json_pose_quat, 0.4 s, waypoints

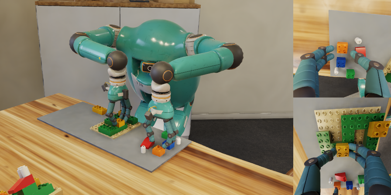R 544 88 55, -1 1 -100, -98 17 1, 25, tips 0 -20 145, 12 22 146, -12 22 146. L 613 294 58, 0 1 -100, -14 -99 -1, 41, tips 0 30 146, 12 -28 146, -12 -28 146. Base. Camera 1433 666 552, -83 -43 -36, -47 88 3
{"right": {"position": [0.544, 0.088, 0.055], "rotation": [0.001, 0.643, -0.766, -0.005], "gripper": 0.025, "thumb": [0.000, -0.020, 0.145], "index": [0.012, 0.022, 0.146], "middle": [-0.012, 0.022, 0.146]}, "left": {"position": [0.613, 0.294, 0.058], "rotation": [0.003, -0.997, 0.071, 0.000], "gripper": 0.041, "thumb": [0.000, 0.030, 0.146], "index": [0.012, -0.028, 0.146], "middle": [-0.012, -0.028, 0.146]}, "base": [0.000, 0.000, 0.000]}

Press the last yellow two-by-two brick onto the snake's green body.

{"right": {"position": [0.544, 0.088, 0.042], "rotation": [0.002, 0.643, -0.766, -0.005], "gripper": 0.010, "thumb": [0.000, 0.010, 0.129], "index": [0.012, -0.004, 0.136], "middle": [-0.012, -0.003, 0.136]}, "left": {"position": [0.614, 0.294, 0.058]}}
